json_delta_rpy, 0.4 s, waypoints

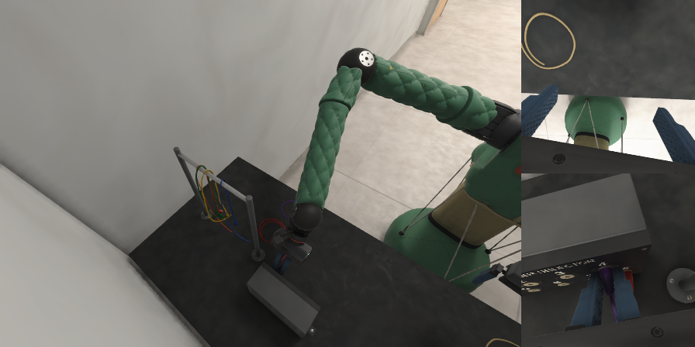R 973 -390 67, 63 12 -77, 19 -98 0, 14. L 640 41 183, 0 0 -100, 0 -100 0, 110. Base. Camera 1134 -226 849, -37 -50 -79, -76 65 -5

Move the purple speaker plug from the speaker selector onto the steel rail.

{"right": {"position": {"x": -3.6, "y": -1.9, "z": -0.3}, "grip": 0.00}, "left": {"position": {"x": 0.2, "y": -0.1, "z": -0.1}}}
